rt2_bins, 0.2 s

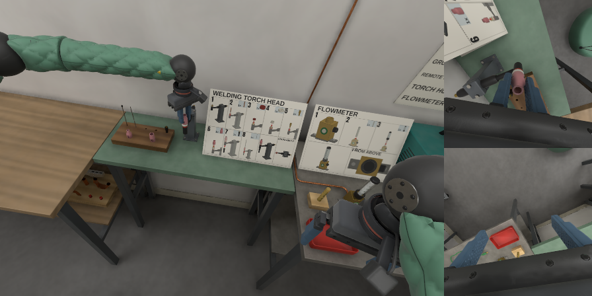R 498 -611 1212, 0 0 -100, 0 100 0, 110. L 857 -83 1057, 0 0 -100, -92 38 0, 24. Base. Camera 289 -422 1604, 65 19 -73, 38 -92 10

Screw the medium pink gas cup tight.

0 128 128 128 128 128 128 0 128 128 128 129 128 46 215 128 128 128
